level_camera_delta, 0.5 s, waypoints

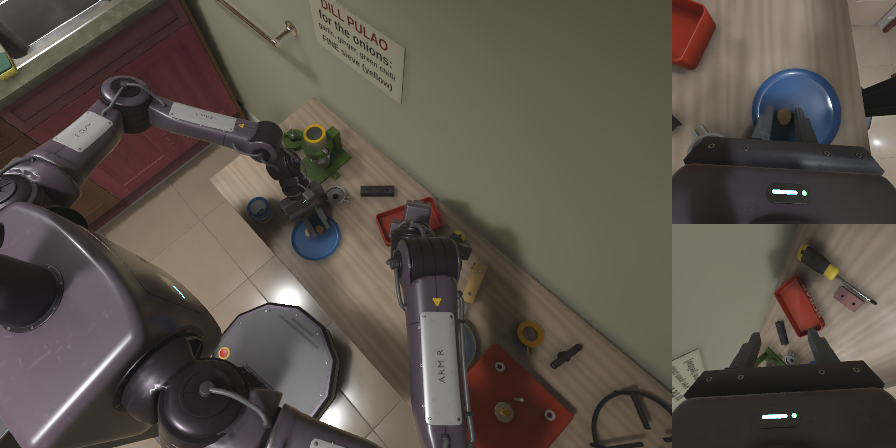R 83 752 313, 13 82 56, -20 58 -79, 68. L -150 930 380, 30 83 -47, -84 0 -55, 30. Base. Camera 952, -10 92 39, 99 11 0

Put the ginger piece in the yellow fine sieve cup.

R500500500500500500500 L499500501500500500485 B500500500
